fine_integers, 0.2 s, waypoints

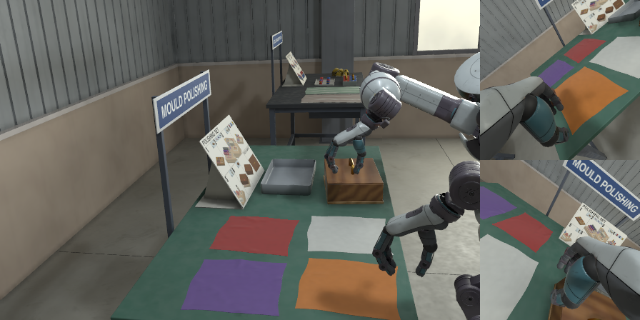R 615 14 164, 4 0 -100, 100 1 4, 51, tips 21 22 153, 30 94 154, 5 94 154. L 463 599 137, 0 -1 -100, -98 17 0, 42, tips 21 -26 153, 30 -89 155, 5 -89 154. Base. Camera 575 1614 733, 24 -92 -31, -97 -23 -6
61485,1380,16388,21960,22103,394,5130,2103,2229,15285,3006,9425,15431,528,9373,15405,46268,59947,13663,20161,-24019,64,4248,2125,-2626,15330,2997,-8923,15460,547,-8903,15422,0,0,0

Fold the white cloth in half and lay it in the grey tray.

61506,1321,16374,21966,22111,404,5113,2113,2210,15287,3028,9434,15428,531,9380,15401,46290,59889,13683,20162,-24019,45,4241,2146,-2604,15331,2992,-8979,15457,551,-8835,15416,-537,1950,93
